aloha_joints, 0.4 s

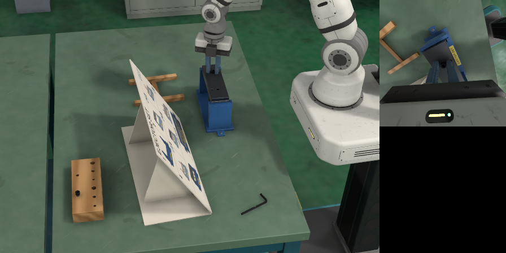R joints 36 26 128 0 27 -101, 388 -235 978, 0 0 -100, -91 42 0, 18. Torso joints 601. Base. Camera 807 1393 2195, -16 -74 -66, -98 20 1
[0.623, 0.445, 2.237, 0.005, 0.465, -1.763, 0.16, 0.601, 0.000, 0.000, 0.000]

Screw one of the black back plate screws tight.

[0.619, 0.443, 2.236, -0.001, 0.468, -1.959, 0.16, 0.601, 0.000, 0.000, 0.000]
